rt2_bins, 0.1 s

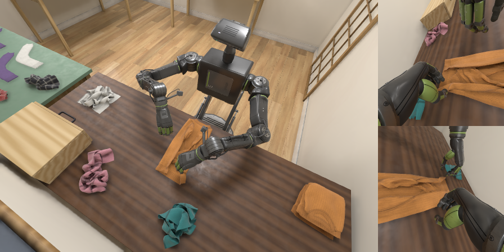R 497 -113 115, -1 -1 -100, 70 71 -1, 22, tips 15 30 123, 21 66 125, 4 68 125, -13 69 122, -28 71 109. L 618 64 98, 0 1 -100, -59 81 1, 22, tips 15 -30 124, 21 -66 125, 4 -68 125, -12 -69 122, -28 -71 110. Base. Camera 899 189 886, -51 -23 -83, -48 88 5

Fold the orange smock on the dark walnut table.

0 141 131 125 128 128 131 182 128 128 128 128 128 128 128 128 128 128 128 128 128 128 128 132 129 126 128 128 128 182 128 128 128 128 128 128 128 128 128 128 128 128 128 128 128 128 128 128
